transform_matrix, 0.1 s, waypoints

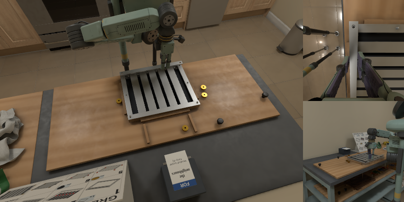R 439 37 955, 0 1 -100, 100 0 0, 21. Base. Camera 1026 -164 1556, -54 12 -84, 24 97 -1
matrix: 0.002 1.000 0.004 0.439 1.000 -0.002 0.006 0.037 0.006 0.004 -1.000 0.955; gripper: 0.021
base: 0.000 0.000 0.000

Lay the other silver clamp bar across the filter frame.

matrix: 0.015 1.000 -0.001 0.439 1.000 -0.015 -0.004 0.037 -0.004 -0.001 -1.000 0.949; gripper: 0.012
